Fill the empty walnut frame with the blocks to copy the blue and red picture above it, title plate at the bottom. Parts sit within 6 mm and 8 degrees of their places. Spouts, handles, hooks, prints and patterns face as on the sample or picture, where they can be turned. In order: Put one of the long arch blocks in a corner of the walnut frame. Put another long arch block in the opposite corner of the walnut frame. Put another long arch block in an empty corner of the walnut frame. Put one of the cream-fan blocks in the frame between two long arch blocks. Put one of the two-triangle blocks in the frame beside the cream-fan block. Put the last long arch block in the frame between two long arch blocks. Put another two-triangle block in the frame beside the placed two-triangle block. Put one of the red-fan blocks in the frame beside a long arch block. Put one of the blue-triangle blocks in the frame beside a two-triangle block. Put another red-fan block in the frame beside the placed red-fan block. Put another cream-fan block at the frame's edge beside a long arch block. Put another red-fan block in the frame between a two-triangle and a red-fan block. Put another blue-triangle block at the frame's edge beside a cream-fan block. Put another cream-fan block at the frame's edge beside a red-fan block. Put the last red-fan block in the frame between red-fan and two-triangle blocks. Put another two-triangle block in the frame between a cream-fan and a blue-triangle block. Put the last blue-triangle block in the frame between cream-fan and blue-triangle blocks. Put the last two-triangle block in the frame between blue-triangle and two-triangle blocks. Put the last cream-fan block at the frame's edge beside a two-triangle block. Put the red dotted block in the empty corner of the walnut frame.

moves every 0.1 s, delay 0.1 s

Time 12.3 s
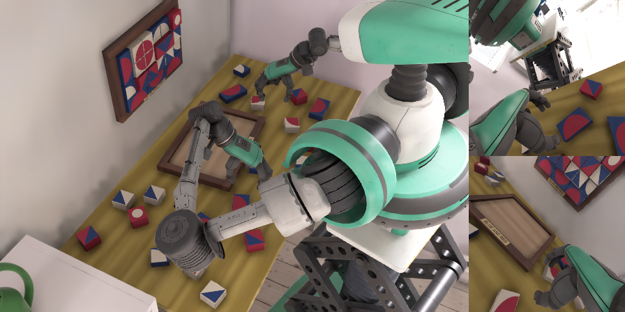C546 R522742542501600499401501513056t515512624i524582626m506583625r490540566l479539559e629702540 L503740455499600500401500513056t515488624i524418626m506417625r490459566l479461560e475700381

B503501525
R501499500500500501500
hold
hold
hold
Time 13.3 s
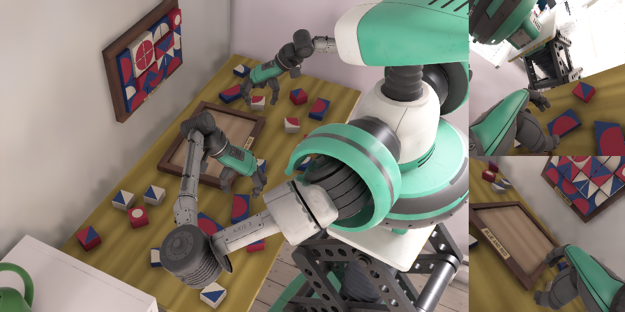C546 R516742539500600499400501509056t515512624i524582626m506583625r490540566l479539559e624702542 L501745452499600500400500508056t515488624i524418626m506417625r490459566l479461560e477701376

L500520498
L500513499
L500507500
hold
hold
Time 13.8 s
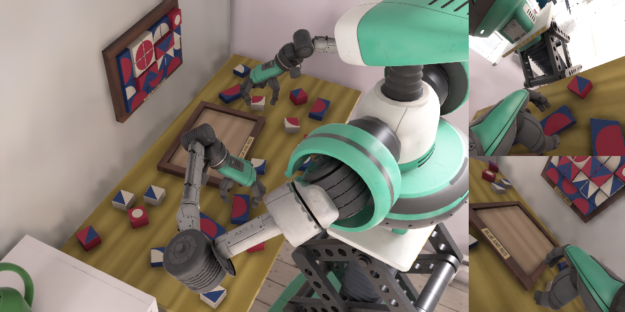C546 R516742539501600499400501509056t515512624i524582626m506583625r490540566l479539559e624702542 L501751451500600500400500508056t515488624i524418626m506417625r490459566l479461560e478703375

L500499500
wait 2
R502500501500496500500 L500506499500499499500t500495500i500505500m500505500
R506500501500491500500 L501513498501499499500
R511500503500483500500 L501515498t500495500i500505500m500505500
R514500504500476500500 L500512499t500496500i500506500m500505500
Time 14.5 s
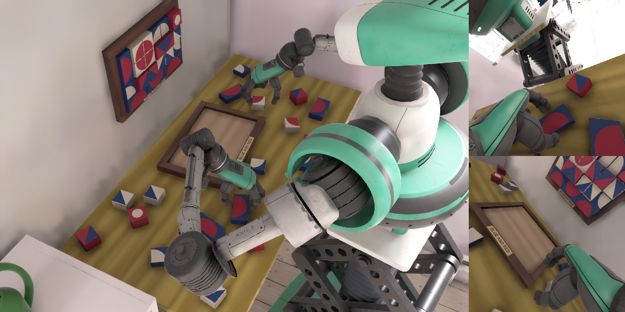C546 R518742540501600500400501499056t515512624i524582626m506583625r490540566l479539559e625701542 L501755451501600500400500507047t515484624i524422626m506422625r490459566l479461560e479703375

R517500505500471500500 L500507500t500496500i500506500m500505500
R519500505500468501500 Lt500496500i500506500m500505500
R520500506500467501500 Lt500501500i500501500m500502500
R520501506500466500500 Lt500495499i499503499m500502499r500500499l500500499
R520502505500466500500 L500499500t501490499i499505499m500503499r500500497l500500498
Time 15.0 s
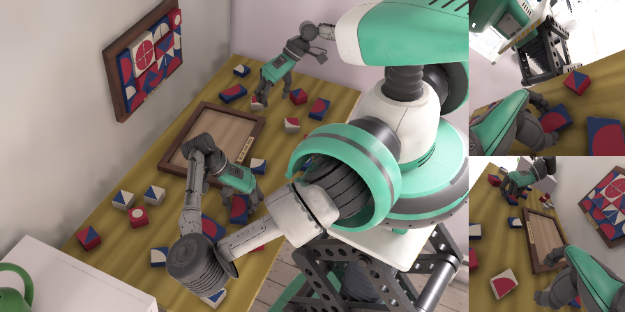C546 R528742542500600500416500446056t515512624i524582626m506583625r490540566l479539559e629697543 L501757451500600500400500507041t515483624i524427626m506427626r490459566l479461560e480704374

R519502505500466500500 L499495501t501486498i499507499m500505499l501500497
R520502506501466500500 L496482504500497500500m500505499r500500497
R520502506501466499500 L493472509500492500500t501486497i500509498m500507498r500500497l501499497
R520503505500467499500 L486477515500486500500
R520503505500467499500 L479489521500481500500r500500497l500500498
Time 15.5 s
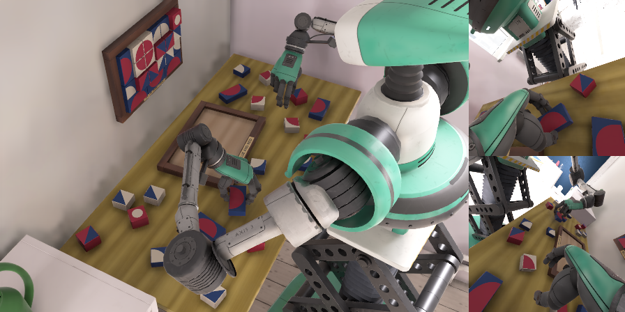C546 R539743546500600499469499405056t515512624i524582626m506583625r490540566l479539559e622698544 L498749455500600500400500496038t515481624i524428625m506427625r491459561l479460555e478702375

R520504506501466499500 L474495527500476500500t501486498i499507499l500500498
R520504506501466500500 L472496530500474500500r499500497l500500498
R520505506501466499500e491490506 L471497531500473500500e497498510
R520505505501466499500e494481509 L471498531500472500500r500499498l500499498
R520505506501467499500e496479509 L470499530500472501500
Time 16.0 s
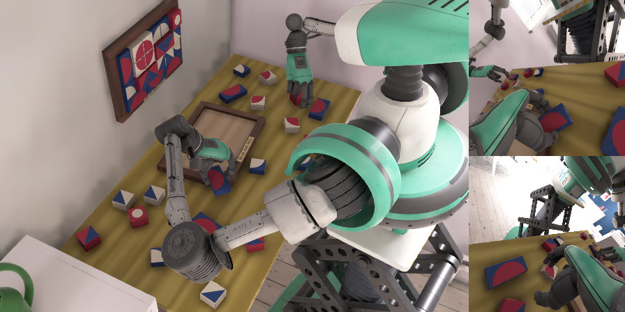C546 R550745549500600500530500405056t515512624i524582626m506583625r490540566l479539559e617694547 L483747470501600499413500450039t515481624i524428626m506427625r490459558l479460552e477702381

R520505505500467500500e498481507 L471501530501472501500
R520505506500466500500e499481507 L471502531501472501500i499508498r499499499l500499499
R520505506500467500500e501482506 L471502531501473501500
R519505505500470499500e503488503 L473503528500475501500
R516504504500473500500e505492501 L476503525501478501500r500499499
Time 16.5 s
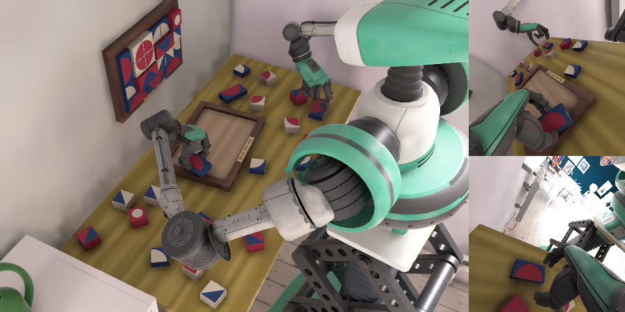C546 R561748552501600499579499438056t515512624i524582626m506583625r490540566l479539559e617685550 L468748486501600499447500415039t515481624i524428625m506428625r490458556l478458551e476703389

R512505503500480500500e503492501 L483504518501483501500
R508505502501487500500 L489505511500489501500
L494503506500495501500
R501501499500498500500 L499502502
hold
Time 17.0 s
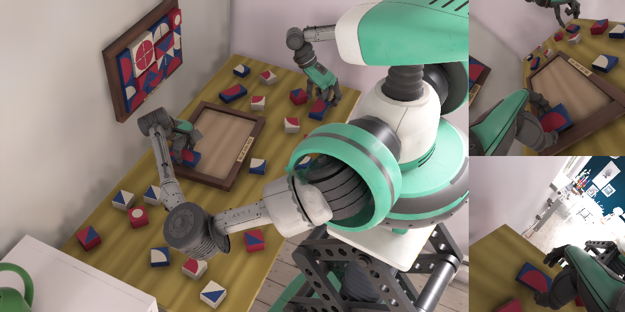C546 R565750553500600500590500457056t515512624i524582626m506583625r490540566l479539559e619683550 L462750492500600500463500407039t515481624i524428625m506428625r490457556l478458551e477703392

R500500500
hold
L502503499500498500500
L503506499500496501500
L502507499
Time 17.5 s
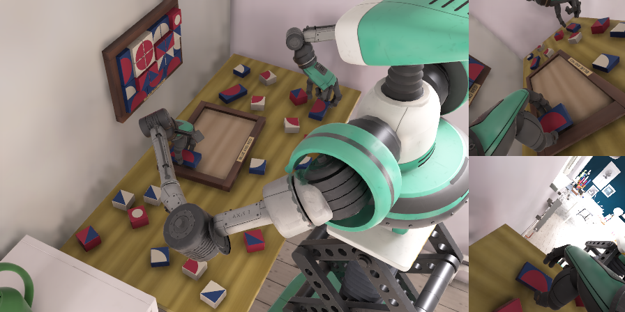C546 R565750553500600500590500457056t515512624i524582626m506583625r490540566l479539559e619683550 L463751492500600500465500406039t515481624i524428625m506428625r490457556l478458551e477703392

L500506499
L498504499
L497502498
hold
hold
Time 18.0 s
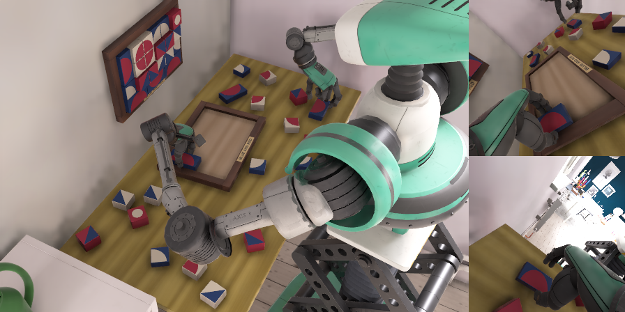C546 R564750553500600500590500457056t515512624i524582626m506583625r490540566l479539559e619683550 L462754491499600500467499406039t515481624i524428625m506427625r490457556l478458551e477704391

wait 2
R501509501t500504500i500497500m500497500 L499501500t501489498i499506499m500505499
R501518502501500499500t500506500i500495500m500495500 L499502500t500496500i500502500m500502500
R500519501i500495500m500495500 Lt500501500i500499500m500499500
R500514500500500500500t500504500i500495500m500495500 Lt500501500i500499500m500499500
R500508500t500504500i500494500m500495500 L499499500t500502500i500498500m500498500
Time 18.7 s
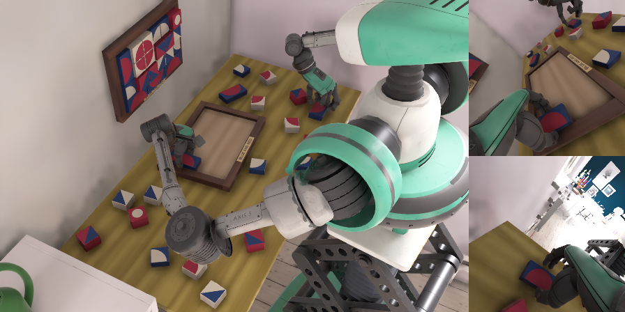C546 R565756553501600501590499457046t515517624i524578626m506578625r490540566l479539559e617685550 L462754492499600500466499406041t515483625i524427626m506427625r490457556l478458551e478704391

Ri500494500m500495500 L500496499t500502500i500498500m500498500
Rt500499500i500499500m500495500 L501489500t500505500i500494500m500494500r500501501l500501501
Rt500503499i500498499m500499499r500500499 L501484499t500505500i500492500m500493500r500503503
R500498500t500509499i500496499m500498499r500501498l500500498 L503486493500501499500r500502506l500501504
R499495499t501515498i499493499m500496499r500500497 L505492483500503499500
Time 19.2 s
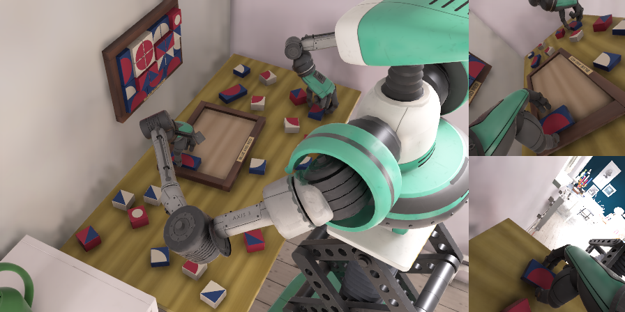C546 R565758553501600500590499457041t515517624i524573626m506573626r490540566l479539559e617686550 L462750491499600500467499406052t515487625i524420626m506420626r490459557l478459551e477703390

R497485498500504500500m500495499r500500497l501500497 L510495469500506499500r500500503l501501506
R494475497500509500500t501513498i499491499m500493499r500500497 L514496456500508500500r500500502l501501504
R489474495500517500500m500493498r500500497l501501498 L518497445500510500500r500500502l500500502
R484479493500524500500r500500497l500500498 L520499440500511499500r500500502l500500502
R480487491500529500500 L521503438500511499500r500500502
